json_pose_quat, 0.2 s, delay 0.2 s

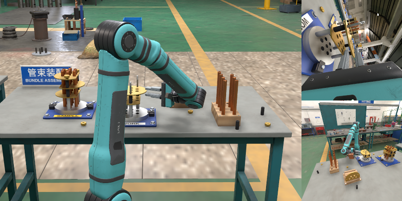R 458 -297 139, 69 72 0, 1 0 100, 18. Base. Camera -1176 277 680, 89 -32 -32, -34 -94 0
{"arm": {"position": [0.458, -0.297, 0.139], "rotation": [0.261, 0.265, 0.657, 0.656], "gripper": 0.018}, "base": [0.000, 0.000, 0.000]}

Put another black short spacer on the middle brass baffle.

{"arm": {"position": [0.475, -0.366, 0.181], "rotation": [0.216, 0.336, 0.678, 0.618], "gripper": 0.037}}
